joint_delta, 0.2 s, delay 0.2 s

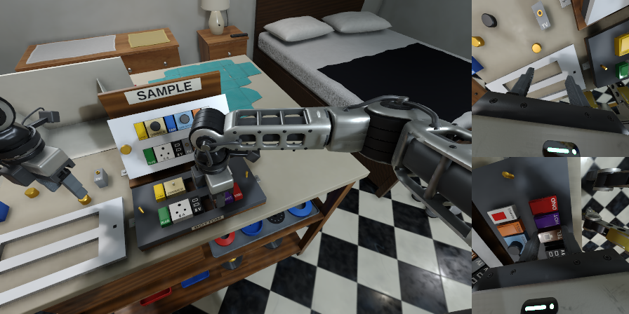R joints 71 15 -90 94 -109 85 154, 399 -2 54, 0 1 -100, -96 -26 0, 43. L joints 87 66 -98 105 86 -80 16, 419 320 116, 0 -1 -100, -39 -92 1, 62. Torso joints 434. Base. Head -8 48. Camera 118 -11 505, 66 -9 -75, -14 -99 0

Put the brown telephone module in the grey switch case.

R491500494494491491497490 B500500500
